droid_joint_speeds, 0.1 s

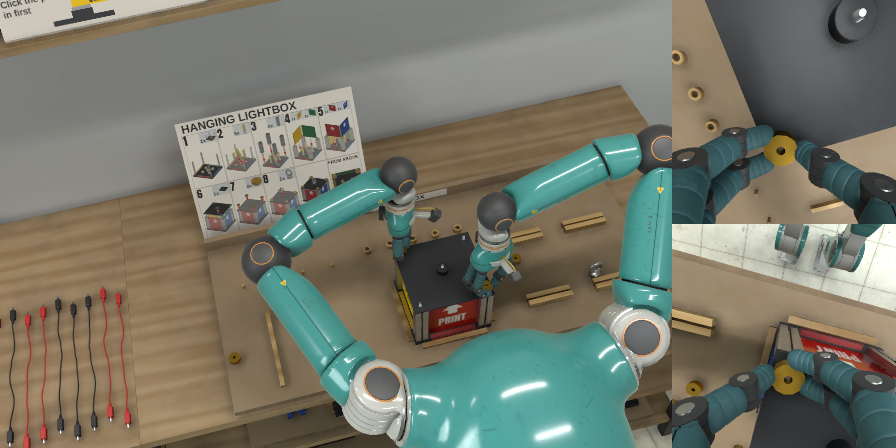R joints 157 59 -98 130 -57 72 165, 326 -61 160, 0 -1 -100, -31 95 -1, 12, tips 0 -15 144, 12 11 146, -12 18 146. L joints 122 57 -67 106 -75 99 -123, 466 85 159, 1 0 -100, -93 36 -1, 13, tips 0 16 145, 12 -16 146, -12 -14 146. Torso joints 362. Base. Camera -558 350 1549, 63 -8 -77, -22 -97 -8

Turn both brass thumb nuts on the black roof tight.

[0.00, 0.00, 0.00, 0.00, 0.00, 0.00, 0.00, 1.00, 0.000, 0.000, 0.000, 0.000, 0.000, 0.000, 0.000, 0.000, 0.000, -0.05, -0.01, 0.07, 0.01, -0.03, 0.04, -0.62, 1.00, 0.000, 0.000, 0.000, 0.000, 0.000, 0.000, 0.000, 0.000, 0.000, 0.000, 0.000, 0.000, 0.00]
